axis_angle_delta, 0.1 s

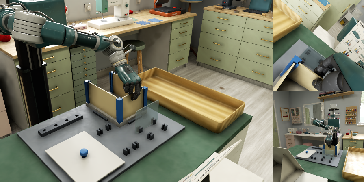R 606 50 126, 3 -1 -100, 99 -10 3, 1, tips 15 39 124, 24 54 125, 7 54 125, -10 43 56, -22 42 51. Base. Camera 1194 -665 650, -55 69 -47, 77 63 3

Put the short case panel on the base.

position: 0.0 0.0 0.1; gripper: 0.4; thumb: 0.0 -0.1 0.0; index: 0.0 0.2 0.0; middle: 0.0 0.2 0.0; ring: 0.0 0.0 0.0; little: 0.0 0.0 0.0
